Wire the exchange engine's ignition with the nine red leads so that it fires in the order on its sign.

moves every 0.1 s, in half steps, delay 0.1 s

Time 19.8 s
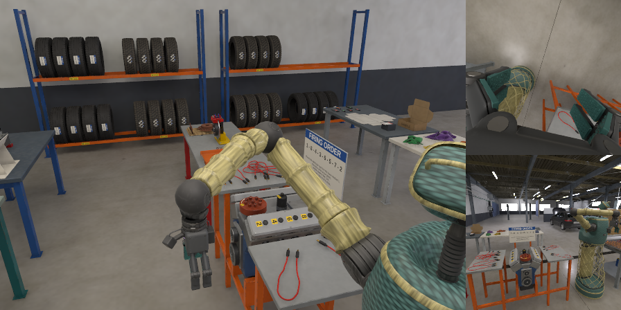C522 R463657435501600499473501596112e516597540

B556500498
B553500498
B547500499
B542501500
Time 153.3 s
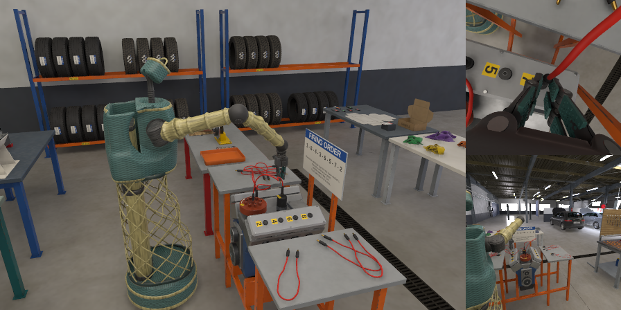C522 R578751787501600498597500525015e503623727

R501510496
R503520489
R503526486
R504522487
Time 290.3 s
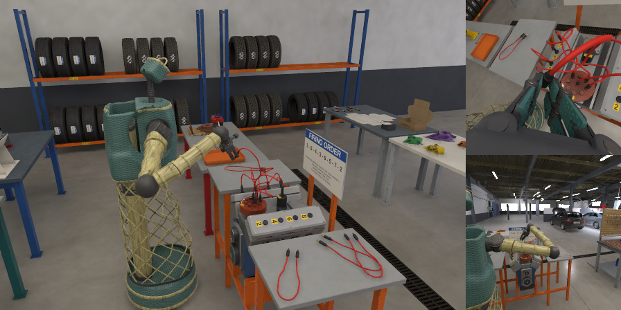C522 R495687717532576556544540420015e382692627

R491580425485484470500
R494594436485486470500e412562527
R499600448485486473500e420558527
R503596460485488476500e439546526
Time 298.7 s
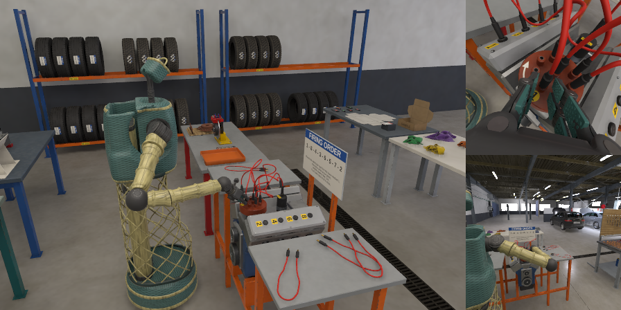C522 R510755712550571550570501429028e373709632

hold
R496492496
R487482490
R478468480
R468458473e455506508
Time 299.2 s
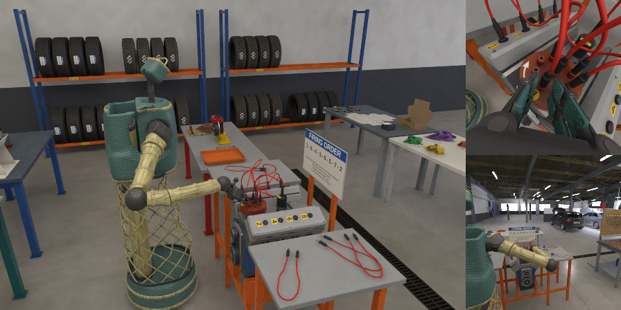C522 R508752710550571550570501429028e369709633

R461444463e443508510
R455432457e439506512
R457424461499498499500e448500509
R464418474497498497500e465496507
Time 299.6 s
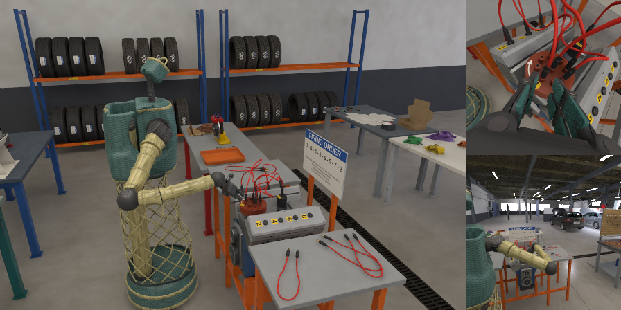C522 R500739701550571550570500429028e356710635

R479410495494498497500e490490498
R494404517493496496500e517484489
R507396535493494493500e541476482
R513392545493494493500e558470477
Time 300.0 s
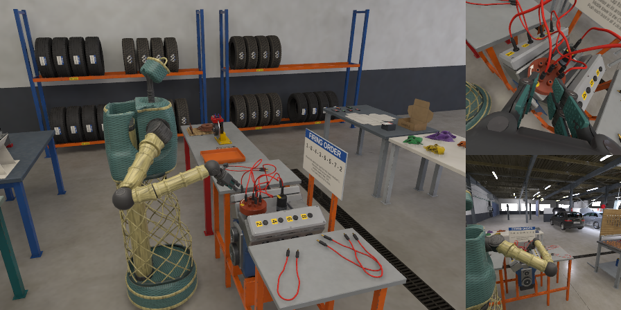C522 R496722700551571548571496430028e356709634

R516388551493494493500e571464476
R518390555492492491500e577460476
R520400561489490489500e581454477
R522416568486490486500
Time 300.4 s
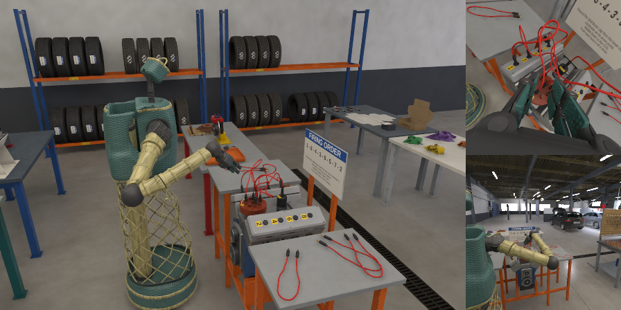C522 R499699710553571547574488434028e370701629

R526442578482488484500
R530466591478484483500
R534488604473482478500
R536502612471480475500
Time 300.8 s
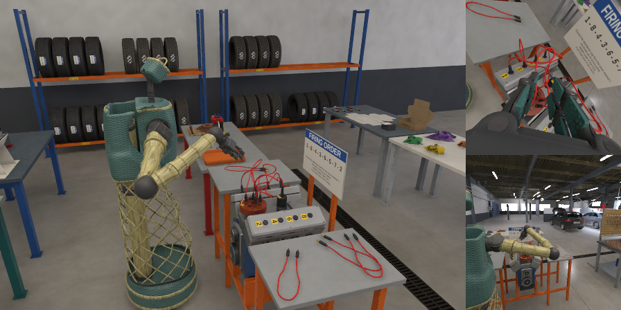C522 R504685726557571542578471444028e390687626

R535508614469480477500
R532510611469480477500
R532510605471480478500
R531508598473482481500
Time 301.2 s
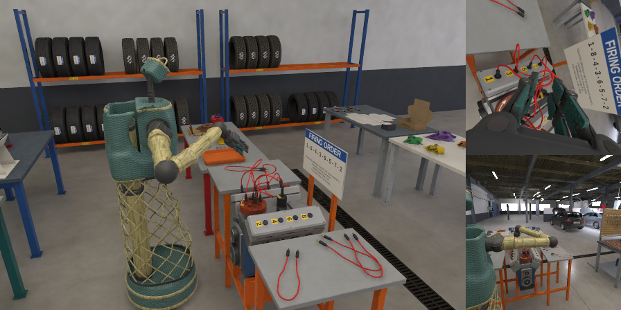C522 R512686750563569534577447465028e417666628

R530508594472484483500e624394558
R528508592472484483500
R528506592472484485500
R528508592472484485500
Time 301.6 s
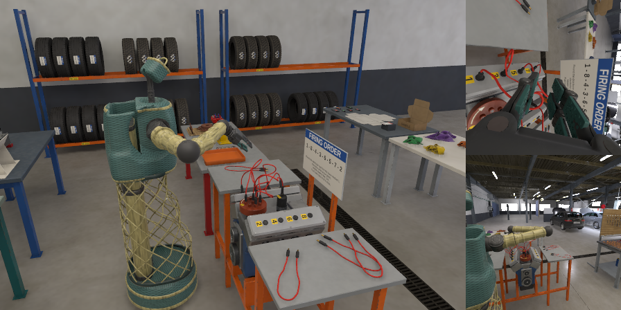C522 R520688772569567527571430490028e450638645

R530508591471486484500
R530512594469484485500
R531514598469484485500e600434626
R530520599466484485500e596446633
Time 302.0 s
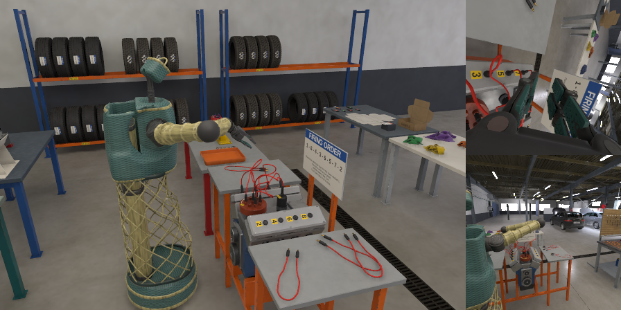C522 R527690792573565520563424515028e472622669

R530532599463484485500e591456643
R531546598463482485500
R530558594462484487500
R528566590461484488500
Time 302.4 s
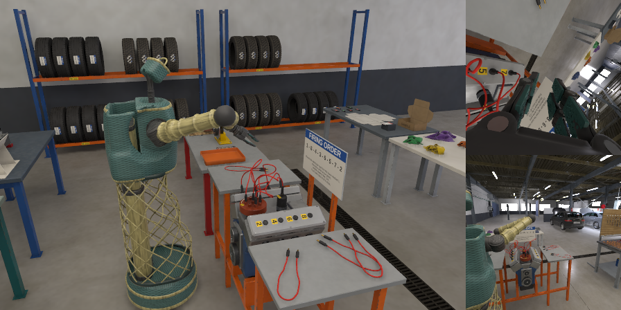C522 R533697811578562514553425539028e487615693

R528572590461484488500e558500658
R528574590461484488500e550512658
R527576591459484489500e540516662
R527576591458484491500e529520662
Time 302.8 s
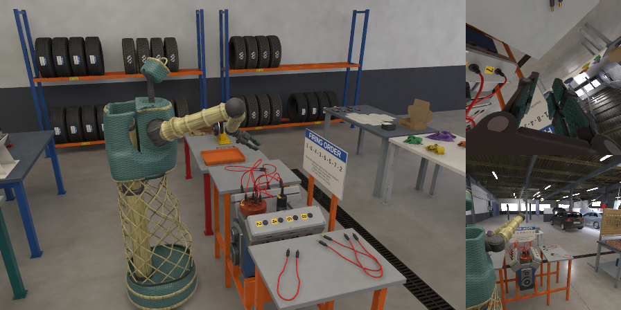C522 R540712830582557505541437566028e500614728

R528574590456486492500e519526657
R528570587458488494500e509532653
R528574590456488495500e502540651
R528574590456486495500e493548648
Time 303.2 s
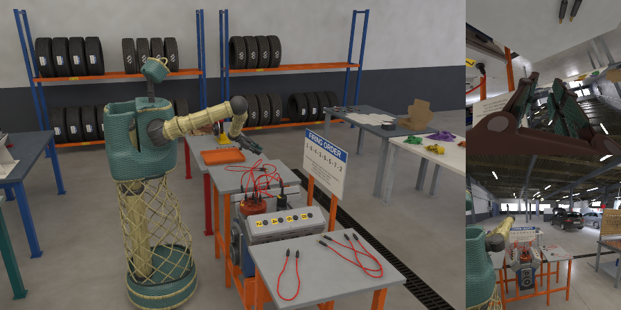C522 R547729852585552495528462588028e504622770

R528576584459488495500e489556633
R524574574463490497500e485560617
R518572555470492498500e486560592
R512568536477492497500e489560569
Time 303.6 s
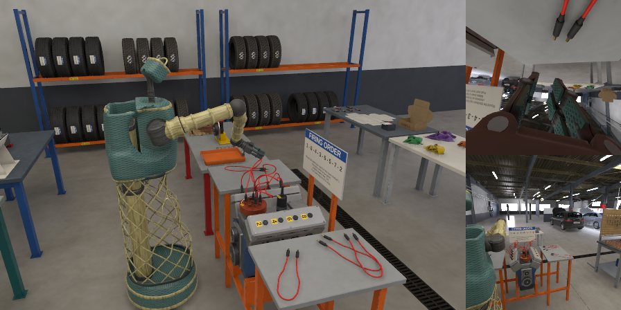C522 R552744868587548488521487597028e502631792

R508560517484494498500e494546540
R506548503e498536521
R503532497497500500500e500522508
R501520496e501518504
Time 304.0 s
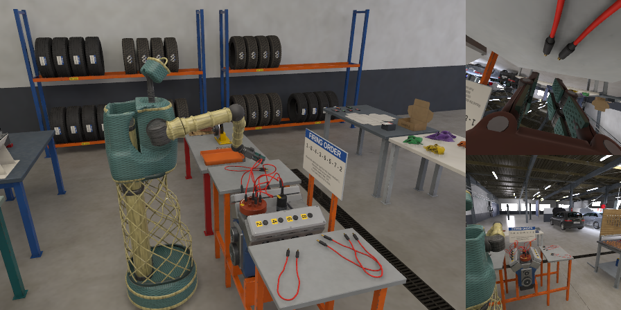C522 R554756874588545485517499599028e500642803

R500508497
R499504499
hold
hold
hold
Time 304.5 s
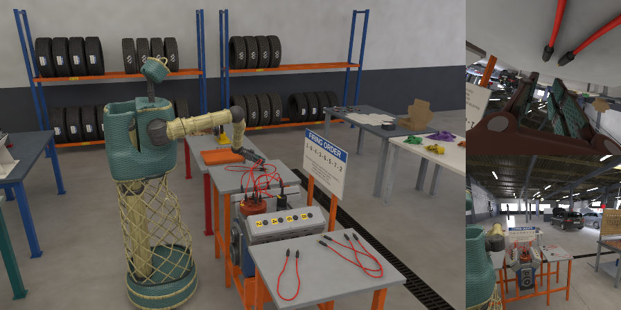C522 R554759873588545485517499599028e500644804

R500500500
hold
R500508497499498501500
R500518494
R500532492
R502542490500498500500e504532499
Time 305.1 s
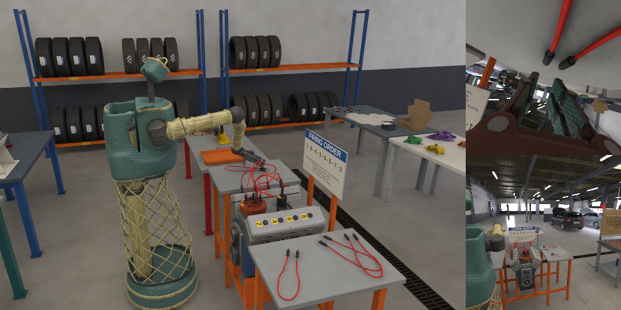C522 R554762872588545485516500599028e500645804

R503542492e504530496
R502536493e503526497
R500522497500498500500
R499512499
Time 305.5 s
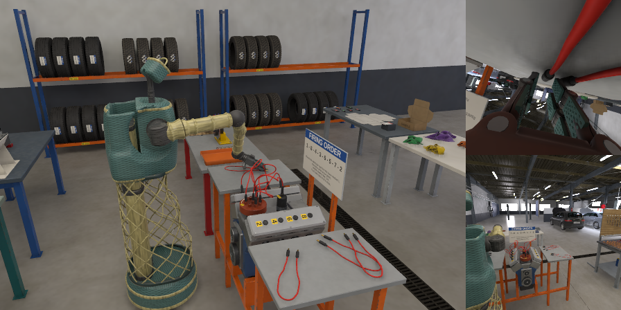C522 R555771871588545486515500599028e501651804

R499504501
R499504501
hold
hold
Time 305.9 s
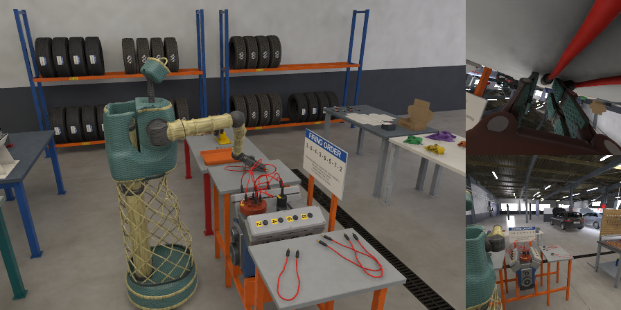C522 R555772871588545487515500599028e501652804

hold
hold
R500500500500500500490
R500500500500500500490
R500500500500500500474
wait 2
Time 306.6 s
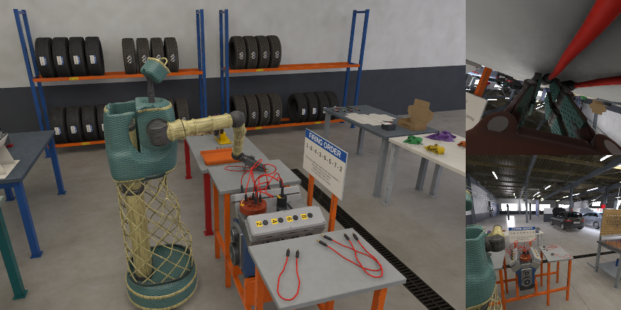C522 R555772871588545487515500599017e501652804

hold
hold
hold
R500492500
R500480500501502501500
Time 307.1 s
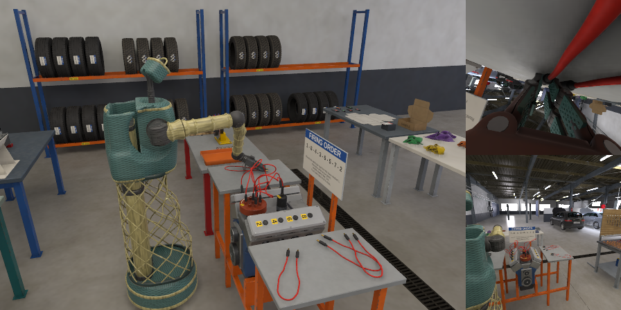C522 R555772871588545487515500599015e501652804

R497460500503502503500
R496440499504502501500e505454476
R492418497511504503500e506440463
R485404496517506503500e505426453
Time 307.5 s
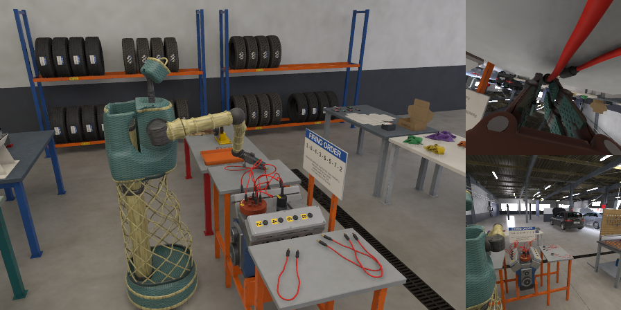C522 R554764871588546487516498599015e501646801

R479392495524510505500e504420443
R473388495528512506500e501422441
R472384494530512508500e498422435
R470382492531512506500e497428428
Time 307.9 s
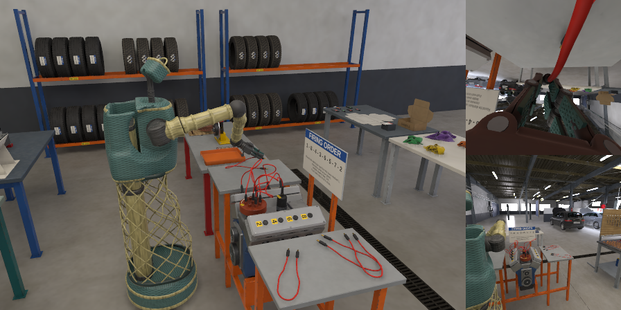C522 R550742870585551490522482596015e502629790

R469382491531514506500e495434426
R468382492531514509500e491438431
R469382494531516509500e490442429
R469384494531516509500e487448432
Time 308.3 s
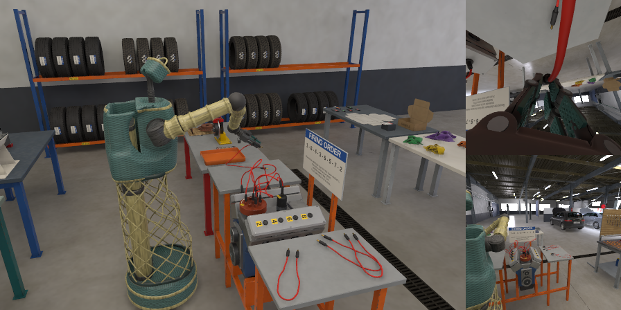C522 R543717868582557495532463587015e501614774

R469382494530516510500e484450435
R469382494530516510500e483452436
R473384493530516510500e483456439
R476380490530516510500e480458436
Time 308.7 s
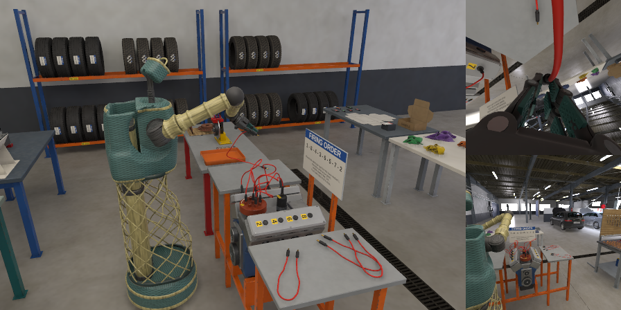C522 R536692867577564499544447573015e498604760

R482382487528518512500e480464439
R485382484528518512500e480468442
R489378483528520512500e478468443
R490376481528520512500e477470444
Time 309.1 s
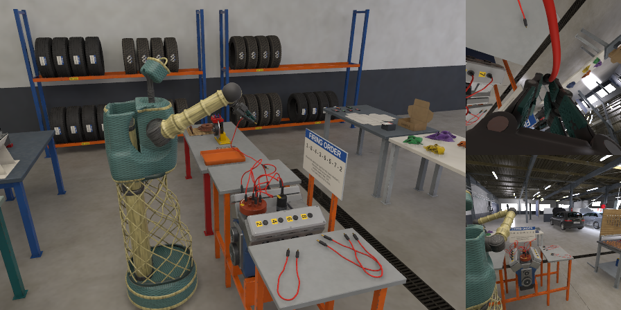C522 R531667864572569504556438554015e493595747

R492380483527518513500e477474450
R492380483527518513500e477474456
R493382482527520513500e477474461
R492380480525520512500e476474467
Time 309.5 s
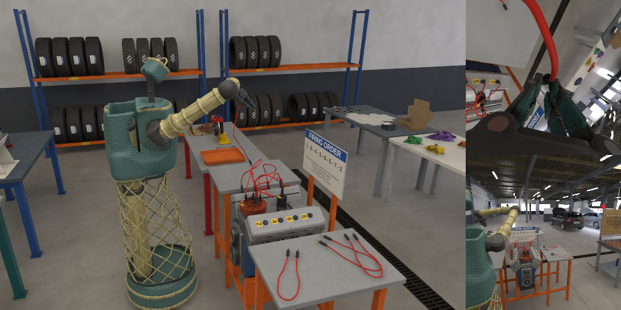C522 R529637860566575510570435529015e487588734

R490380481524520513500e476474476
R490382481522520514500e476474481
R492384480524522516500e476476481
R490386476524522516500e476476481
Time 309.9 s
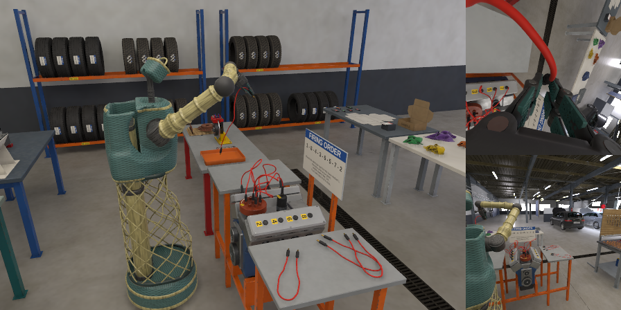C522 R527615856561578514578438509015e483584730

R489398463524522516500e478480471
R488412445522522514500e478488457
R487432421522522514500e477500436
R486446402521522516500e476508420
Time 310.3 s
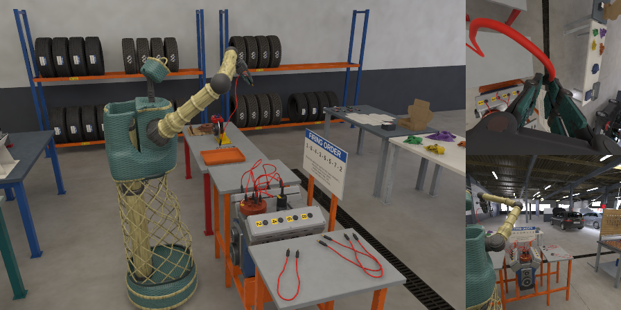C522 R524591845553582519585449483015e477580720

R485454392520522517500e476512415
R483462391518522519500e474516413
R482464389518524519500e472520413
R482462387518524519500e469522416
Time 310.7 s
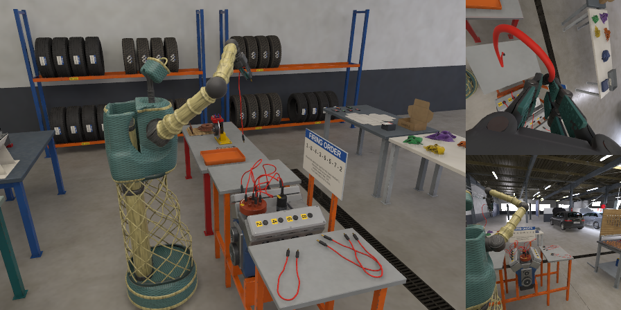C522 R521582822546585524585464462015e471583700

R483462385518524519500e469522422
R485462387517524520500e467522426
R483462388517524520500e469522433
R483464391515524521500e467524437
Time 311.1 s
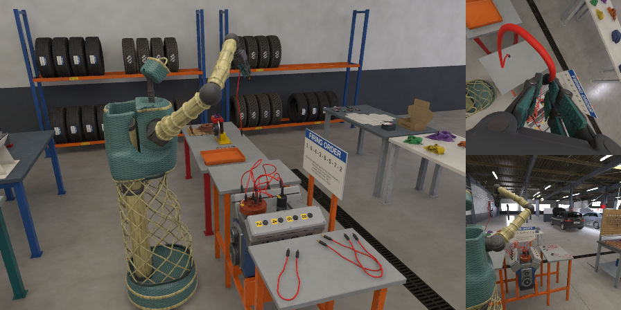C522 R517574797539588528581483443015e464588684

R486468405512520519500e471520450
R488474422510518513500e477516461
R494482448507512510500
R495488472503508506500
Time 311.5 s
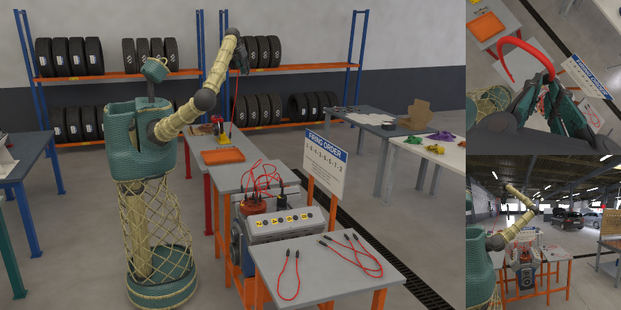C522 R514568779533589532574497432015e459592676

R497494489
hold
R500500503501500501500
hold
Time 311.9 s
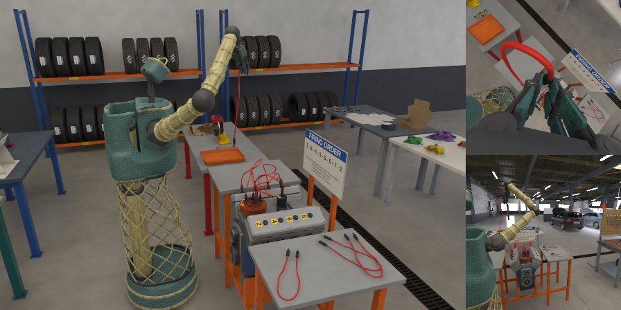C522 R514566775532589532571499430015e458592674

hold
hold
R497498503
hold
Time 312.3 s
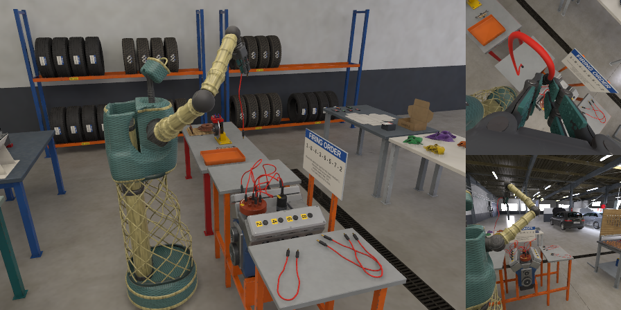C522 R514567775531589532571500430015e458592674

R497498503
R497498503
hold
hold
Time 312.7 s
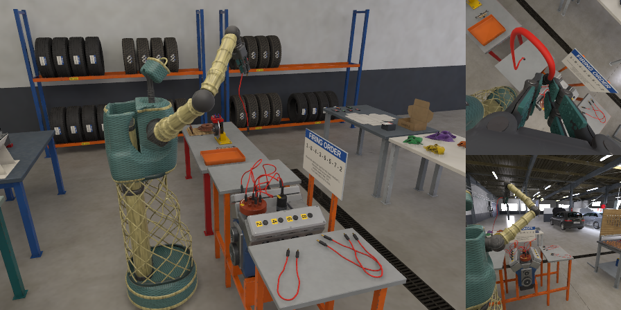C522 R514566775531589532571500430015e458592674

hold
hold
hold
hold
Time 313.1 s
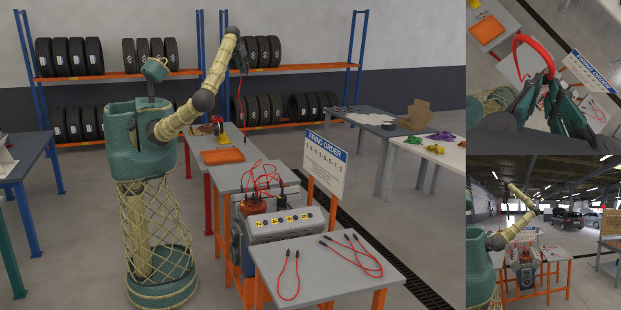C522 R513566775531589532571500430015e458592674

hold
hold
hold
hold
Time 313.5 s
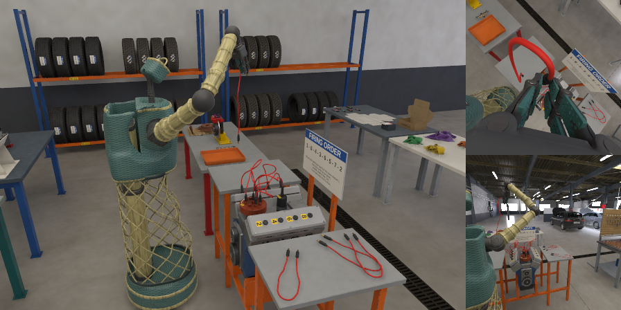C522 R514566775531589532571500430015e458592674

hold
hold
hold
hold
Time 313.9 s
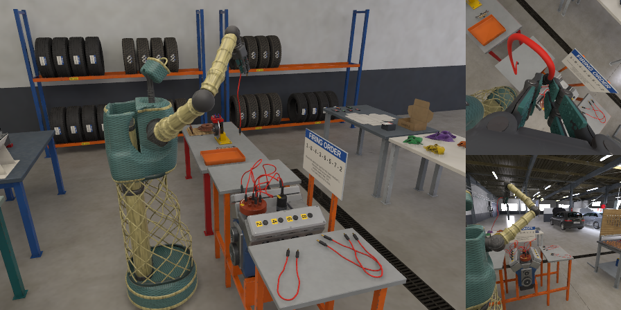C522 R514566775531589532571500430015e458592674

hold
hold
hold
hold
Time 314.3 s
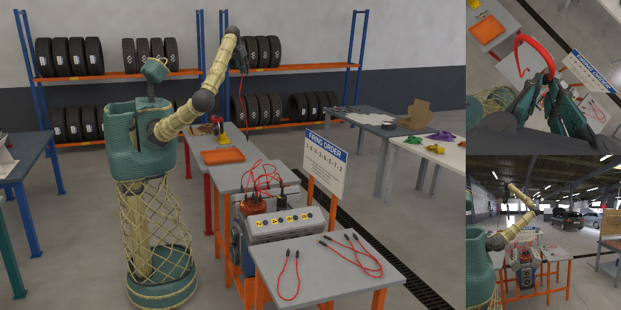C522 R514566775531589532571500430015e458592674

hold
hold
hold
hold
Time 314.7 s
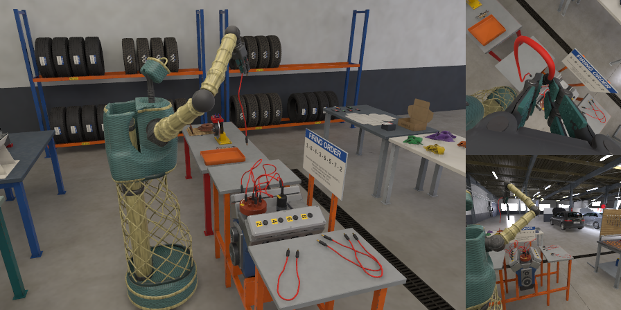C522 R514566775531589532571500430015e458592674

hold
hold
B500500498
B500500493
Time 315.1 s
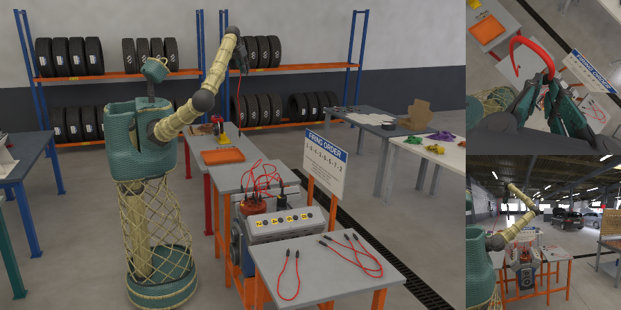C522 R514566775531589532571500430015e458592674

B500500487
B500500480
R497498497 B500500472
B500500465
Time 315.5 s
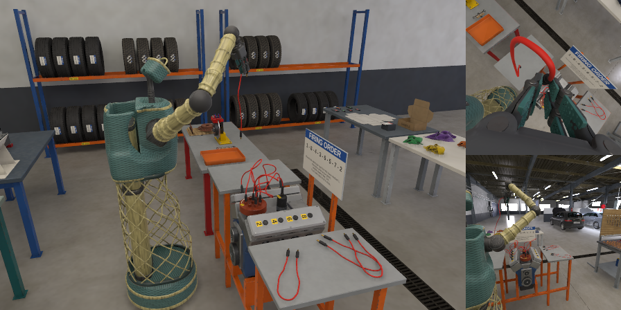C522 R513566770533589531569500427015e453592670

B500500459
R497498500 B500500454
B500500448
R497498500 B500500442
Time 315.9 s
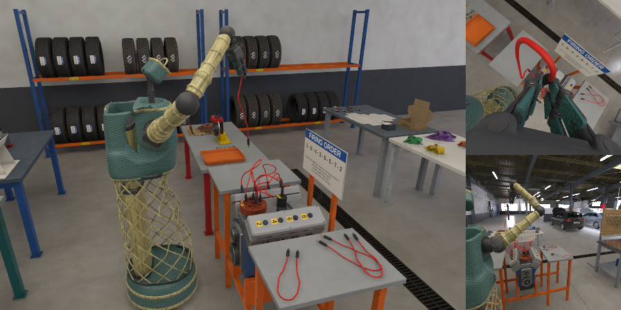C522 R507566750536589527560500420015e437592659

B500500437
B500500433
B500500429
B500500425
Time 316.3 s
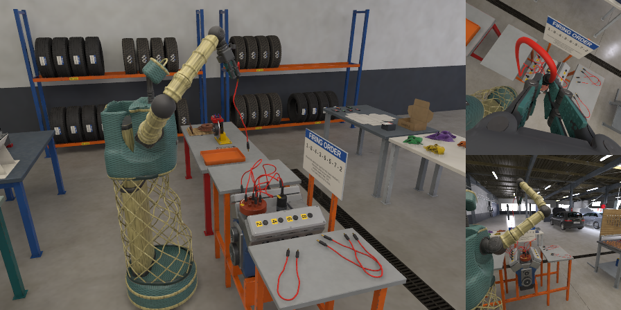C522 R493566717541589519541500409015e400592642

R497498503 B500500421
B500500419
B500500417
B500500415
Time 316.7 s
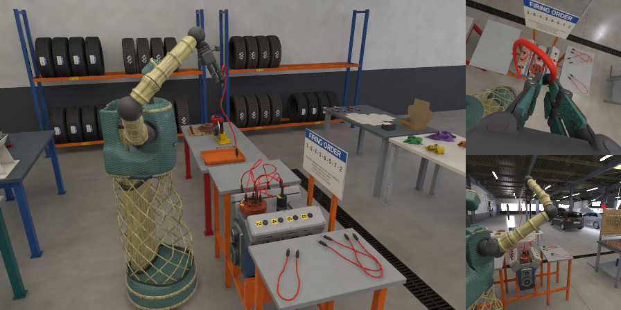C522 R472566690544589510522500402015e371592635

B500500416
B500500415
B500500414
B500500416
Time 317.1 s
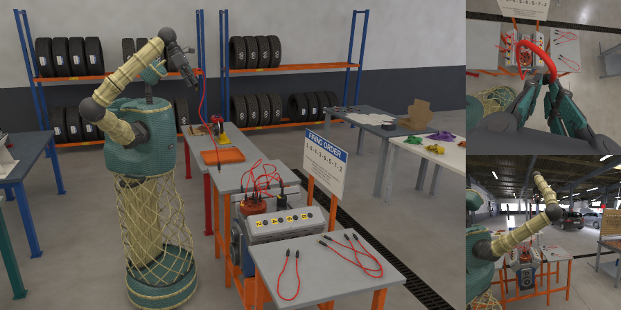C522 R440566662545589499496500400015e328592635

B500500416
B500500419
B500500423
B500500425
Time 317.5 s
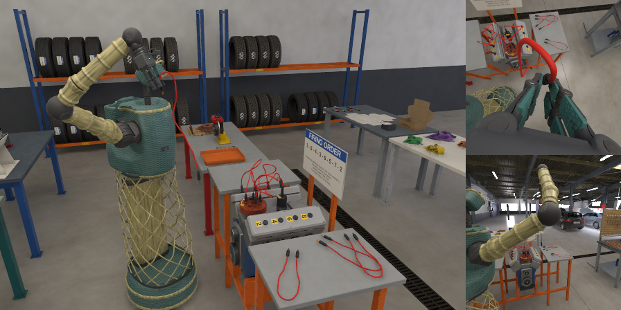C522 R402566644543589488472500404015e287592646

B500500429
B500500432
B500500437
R504500501 B500500441
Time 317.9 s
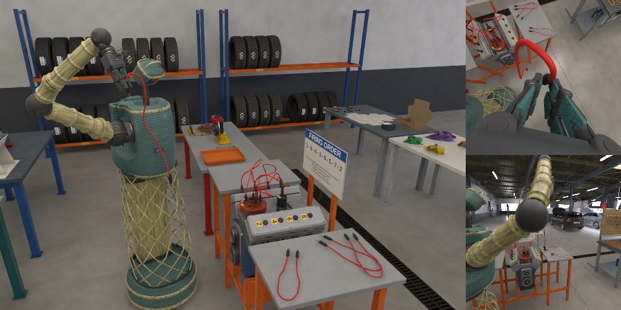C522 R367566636540589478452500412015e255592663

B500500446
B500500453
B500500458
R504498501 B500500465
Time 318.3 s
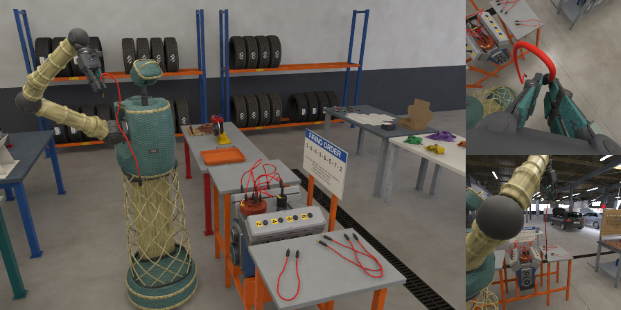C522 R337566636535589472437500422015e230592684

B500500471
B500500479
R506500500 B500500486
B500500492
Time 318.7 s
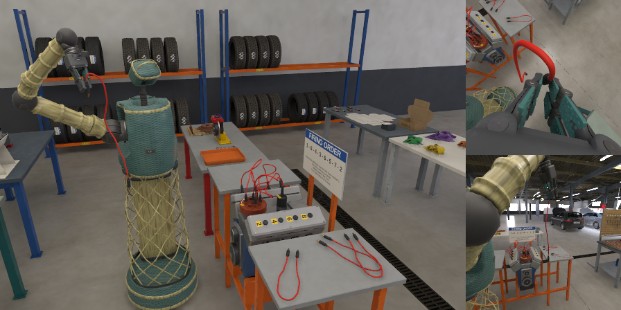C522 R324566637533589469431500428015e223592692

R506500500 B502500497
B509500500
B518500501
B528500501
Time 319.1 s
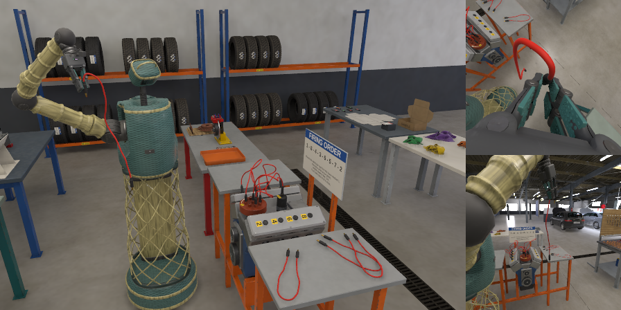C522 R324566637532589468430500428015e223592691

B537500500
B546500500
B553500500
B558500500
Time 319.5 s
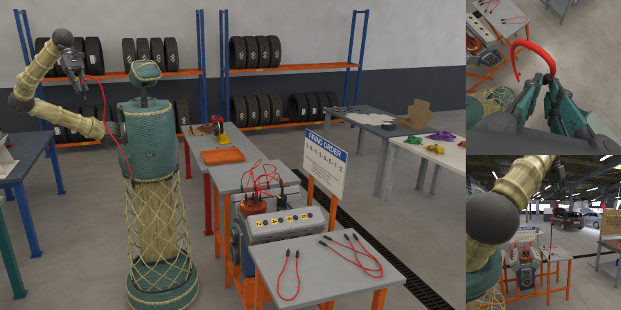C522 R328566622532589469430500428015e227592676

B562500500
B565500500
B566500500
B566500501
